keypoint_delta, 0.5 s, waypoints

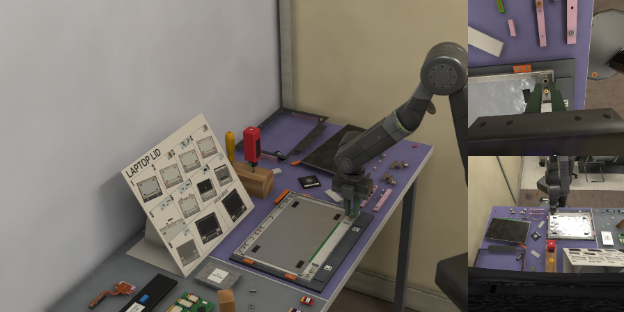R 273 1111 1474, 0 100 0, 84 -1 -54, 14. Base. Camera 1142, -4 52 86, 100 7 0

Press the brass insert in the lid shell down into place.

R494495499503500499496500504
